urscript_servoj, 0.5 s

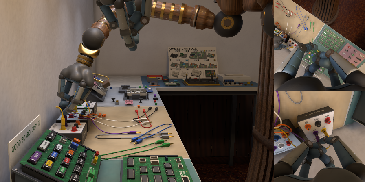R joints 21 103 -111 98 79 -51 54, 770 54 107, 37 20 -91, 79 45 42, 0, tips 0 19 149, 10 2 175, 0 -24 109, -10 1 174. L joints 73 102 -74 105 128 -102 26, 539 366 364, -22 -30 -93, -96 26 14, 0, tips 0 -19 150, 20 0 179, 0 24 108, -20 0 179. Torso joints 300. Base. Camera 581 1174 383, -6 -98 -18, -100 6 0
servoj([0.3605, 1.8005, -1.9402, 1.7022, 1.3802, -0.8912, 0.9412]) # right
rq_move(255) # right
set_thumb([0.000, 0.019, 0.149]) # right
set_index([0.010, 0.002, 0.175]) # right
set_middle([0.000, -0.024, 0.109]) # right
set_ring([-0.010, 0.001, 0.174]) # right
servoj([1.2784, 1.7793, -1.2886, 1.8293, 2.2372, -1.7733, 0.4549]) # left
rq_move(255) # left
set_thumb([0.000, -0.019, 0.150]) # left
set_index([0.020, 0.000, 0.179]) # left
set_middle([0.000, 0.024, 0.108]) # left
set_ring([-0.020, 0.000, 0.179]) # left
set_torso([0.300])
set_base([0.000, 0.000, 0.0000])

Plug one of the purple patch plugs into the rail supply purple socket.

servoj([0.3466, 1.7541, -1.9826, 1.6838, 1.3323, -0.8617, 0.9605]) # right
set_thumb([0.000, 0.026, 0.141]) # right
set_index([-0.008, -0.001, 0.162]) # right
set_middle([0.000, -0.026, 0.113]) # right
set_ring([0.009, 0.001, 0.161]) # right
servoj([1.2696, 1.7763, -1.2964, 1.8162, 2.2322, -1.7756, 0.4491]) # left
set_thumb([0.000, -0.026, 0.142]) # left
set_middle([0.000, 0.026, 0.114]) # left
set_base([0.000, 0.000, 0.0001])
